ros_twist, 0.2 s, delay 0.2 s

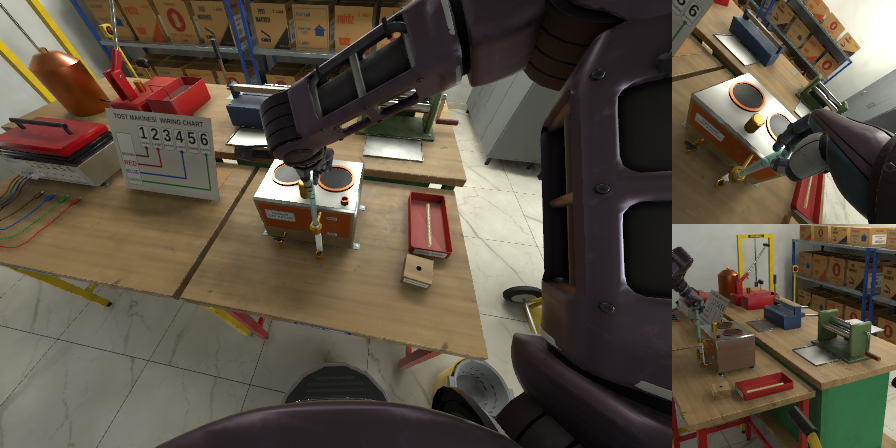R 480 43 337, 1 0 -100, 99 -15 1, 6, tips 12 29 104, 20 48 105, 5 48 105, -8 36 47, -18 35 43. Base. Camera 126 -2 652, 61 -1 -79, -2 -100 0

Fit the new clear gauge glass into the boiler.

twist: {linear: {x: 0.002, y: -0.002, z: -0.141}, angular: {x: 0.00, y: 0.00, z: 0.00}}
gripper: {position: 0.000}
thumb: {thumb_x: 0.000, thumb_y: 0.000, thumb_z: 0.000}
index: {index_x: 0.000, index_y: 0.000, index_z: 0.000}
middle: {middle_x: 0.000, middle_y: 0.000, middle_z: 0.000}
ring: {ring_x: 0.000, ring_y: 0.000, ring_z: 0.000}
little: {little_x: 0.000, little_y: 0.000, little_z: 0.000}
cmd_vel: {linear: {x: 0.000, y: 0.000}, angular: {z: 0.00}}
